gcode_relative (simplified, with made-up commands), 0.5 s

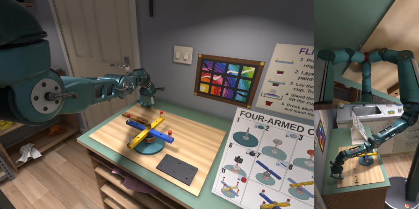R 596 392 16, 0 0 -100, -91 -41 0, 9, tips 0 -13 137, 11 6 137, -11 6 137. Base. Camera 115 -361 547, 51 70 -50, 80 -59 -1

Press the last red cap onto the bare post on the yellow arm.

G91 G1 X0.4 Y0.1 Z10.7 A0.0 B0.0 C0.0 S0.0
M100 (thumb) 0.0 3.1 -2.5
M100 (index) -3.1 -2.1 -3.5
M100 (middle) 3.1 -2.0 -3.5
